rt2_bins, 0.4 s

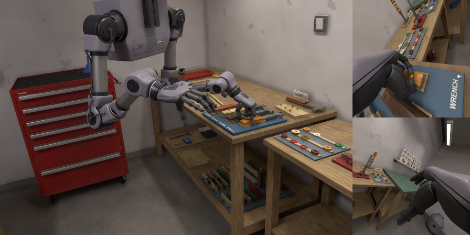R 494 -250 276, 53 18 -83, 82 13 56, 96, tips 15 -12 123, 26 105 124, 5 106 125, -16 106 122, -40 102 103. L 404 287 43, 0 0 -100, -96 -28 0, 2, tips 15 -34 108, 22 -56 109, 5 -45 63, -12 -43 56, -28 -40 51. Base. Camera 987 -949 606, -60 71 -36, 78 61 -8

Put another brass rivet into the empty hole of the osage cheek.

0 128 128 128 128 128 128 0 128 128 128 128 128 128 128 128 128 128 128 128 128 128 128 128 128 128 128 128 128 244 127 132 129 128 124 129 128 129 128 128 129 128 128 129 128 128 128 128
